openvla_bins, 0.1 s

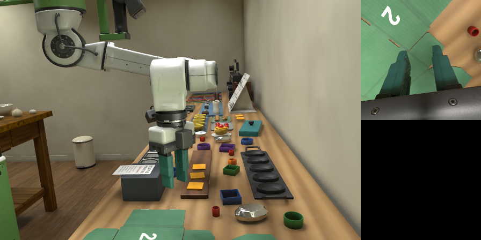R -11 130 641, 6 98 19, 70 -18 69, 33. Base. Camera 386, -6 -98 -20

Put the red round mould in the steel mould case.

133 129 132 129 142 131 89 128 128 128
